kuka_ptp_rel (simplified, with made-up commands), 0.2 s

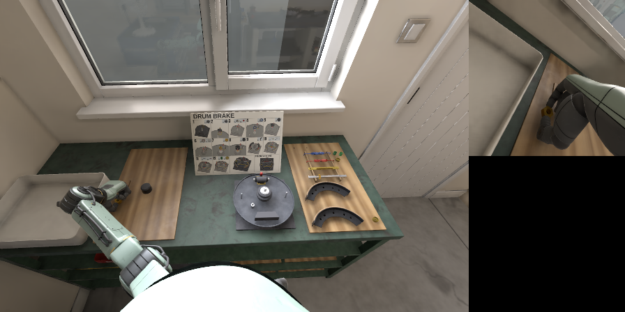R joints -39 34 65 -32 -79 59, 667 359 7, 0 0 -100, 95 -33 0, 10, tips 22 35 129, 24 75 131, 8 52 89, -13 49 80. Torso joints 625. Base. Head -14 48. Camera 106 -20 804, 65 -16 -74, -25 -97 0

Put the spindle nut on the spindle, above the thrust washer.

PTP_REL {A1 0.00, A2 -0.02, A3 0.06, A4 0.00, A5 -0.03, A6 -0.01}
GRIP(0.0)
SET_thumb({thumb_x 1.9, thumb_y 10.9, thumb_z -4.7})
SET_index({index_x 2.1, index_y -9.1, index_z -4.8})
SET_middle({middle_x 0.0, middle_y -0.3, middle_z -3.6})
SET_ring({ring_x 0.0, ring_y 0.0, ring_z -4.1})
